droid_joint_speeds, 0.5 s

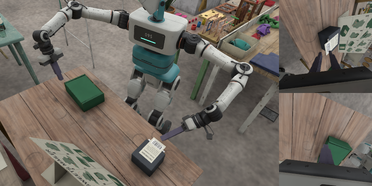R joints 112 50 -120 68 -58 80 -75, 549 -355 930, 2 25 -97, -100 7 0, 0. L joints 76 79 -88 91 -48 42 -125, 551 344 896, 52 -60 -61, 69 -12 71, 30. Torso joints 310. Base. Camera 1080 461 1722, -62 -33 -71, -52 85 6

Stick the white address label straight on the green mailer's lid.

[0.00, 0.00, 0.00, 0.01, 0.00, 0.00, 0.00, 1.00, 0.01, -0.19, 0.03, -0.22, -0.01, 0.06, 0.00, 1.00, 0.000, 0.000, 0.000, 0.000]
